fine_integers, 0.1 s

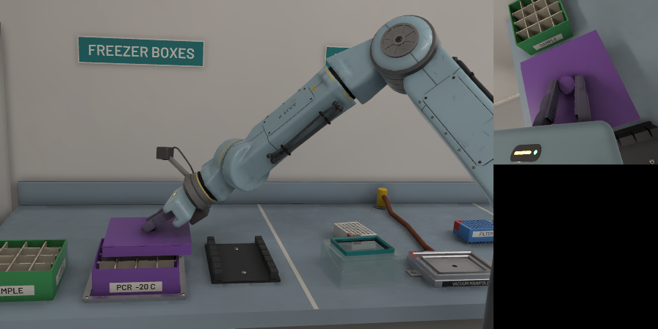R 491 507 95, 17 79 -58, 98 -21 0, 25. Camera -440 487 419, 96 -15 -23, -15 -99 4
49075,50665,9530,-18478,-14976,-9463,2461

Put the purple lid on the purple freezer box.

47095,51885,9624,-18434,-14992,-9569,0
